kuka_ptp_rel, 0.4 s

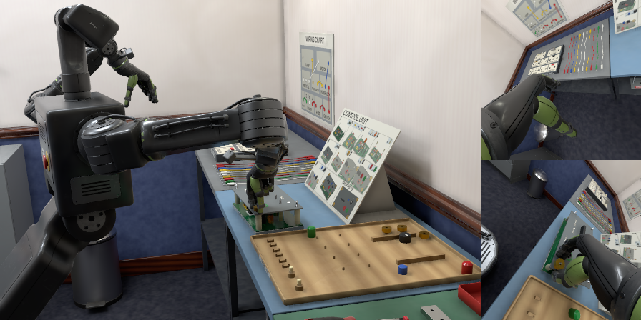R joints 102 38 -117 104 110 -34 -25, 449 -62 82, 1 -1 -100, 21 98 -1, 33, tips 15 22 124, 23 70 125, 6 71 125, -10 40 66, -21 39 60. L joints 109 104 -66 117 86 -99 29, 300 500 321, 0 0 -100, -94 -35 1, 96, tips 15 12 123, 21 -106 124, 4 -106 125, -13 -107 122, -28 -104 102. Torso joints 358. Base. Camera -176 -1339 579, 40 88 -25, 90 -42 -5

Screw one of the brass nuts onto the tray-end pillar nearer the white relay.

R: PTP_REL {A1 -12.58, A2 -6.83, A3 17.75, A4 -18.07, A5 12.35, A6 -31.64, A7 -44.75}
R: GRIP(33.8)
L: PTP_REL {A1 -0.01, A2 0.01, A3 0.00, A4 -0.13, A5 0.01, A6 0.02, A7 -0.12}
